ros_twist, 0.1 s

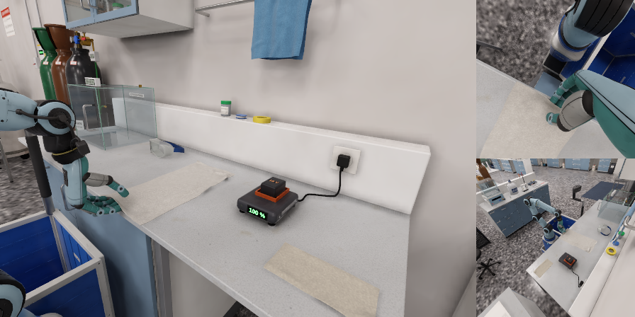R 234 301 33, 7 80 -60, -6 -60 -80, 21, tips 18 36 148, 25 76 149, 5 74 149, -15 73 145, -33 76 130. Camera 828 45 366, -56 76 -33, 80 60 5

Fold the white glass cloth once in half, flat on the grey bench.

twist: {linear: {x: 0.000, y: -0.001, z: -0.016}, angular: {x: 0.00, y: 0.00, z: 0.00}}
gripper: {position: 0.014}
thumb: {thumb_x: 0.000, thumb_y: 0.012, thumb_z: 0.000}
index: {index_x: 0.000, index_y: -0.022, index_z: 0.000}
middle: {middle_x: 0.000, middle_y: -0.018, middle_z: 0.000}
ring: {ring_x: 0.003, ring_y: -0.023, ring_z: 0.001}
little: {little_x: -0.001, little_y: -0.025, little_z: 0.000}
